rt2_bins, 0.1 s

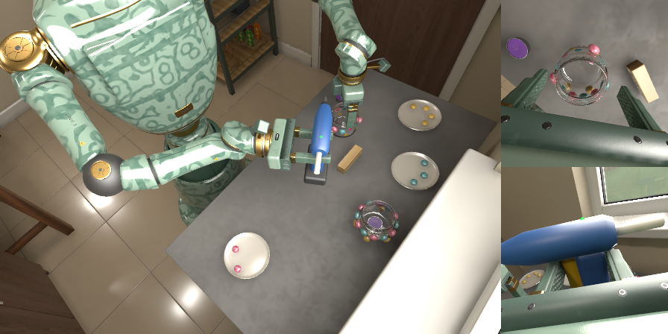R 569 176 1035, 73 69 0, 69 -73 1, 50. L 439 379 890, 1 -1 -100, 81 -58 1, 100. Base. Camera 852 -113 1625, -50 19 -84, 57 81 -16

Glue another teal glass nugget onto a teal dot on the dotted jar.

0 128 128 128 128 128 128 142 145 131 131 125 116 112 23 128 128 128
